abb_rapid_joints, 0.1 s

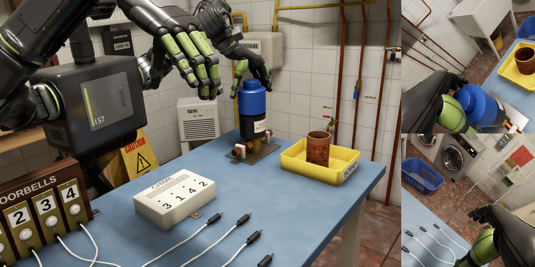R joints 110 30 -63 70 -110 101 -146, 578 -202 321, 0 0 -100, 100 0 0, 96, tips 15 -12 123, 21 106 124, 4 106 125, -13 107 122, -28 104 102. L joints 135 34 -116 106 94 -103 120, 460 218 192, -1 0 -100, -49 -87 0, 96, tips 15 11 123, 21 -104 125, 4 -105 125, -13 -105 121, -27 -100 105. Torso joints 284. Base. Camera 888 -551 430, -59 72 -38, 80 60 -9
T_ROB_R: MoveAbsJ [110.1,30.2,-63.2,69.8,-110.3,101.4,-145.9], vmax, fine, tool0;
T_ROB_R: g_MoveTo 96.0;
T_ROB_R: Set_thumb [15.0,-12.0,123.1];
T_ROB_R: Set_index [21.1,105.7,124.2];
T_ROB_R: Set_middle [4.0,106.3,125.3];
T_ROB_R: Set_ring [-12.5,106.7,121.6];
T_ROB_R: Set_little [-28.1,104.4,102.2];
T_ROB_L: MoveAbsJ [134.9,34.2,-115.5,105.7,93.9,-103.3,119.6], vmax, fine, tool0;
T_ROB_L: g_MoveTo 96.0;
T_ROB_L: Set_thumb [14.9,10.9,123.4];
T_ROB_L: Set_index [21.1,-104.4,124.6];
T_ROB_L: Set_middle [4.3,-105.4,125.1];
T_ROB_L: Set_ring [-12.5,-105.4,121.4];
T_ROB_L: Set_little [-27.1,-100.0,104.5];
Set_torso [284.2];
Set_base [0.0,0.0,0.0];

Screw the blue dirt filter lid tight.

T_ROB_R: MoveAbsJ [110.1,30.1,-63.2,69.7,-110.2,101.4,-145.9], vmax, fine, tool0;
T_ROB_L: MoveAbsJ [136.5,24.3,-124.4,93.5,107.6,-108.3,139.0], vmax, fine, tool0;
T_ROB_L: Set_thumb [14.9,10.2,123.9];
T_ROB_L: Set_index [21.0,-104.1,124.5];
T_ROB_L: Set_middle [4.5,-105.3,125.2];
T_ROB_L: Set_ring [-12.2,-105.6,121.2];
T_ROB_L: Set_little [-27.5,-102.8,103.0];
Set_base [-0.1,0.0,0.0];
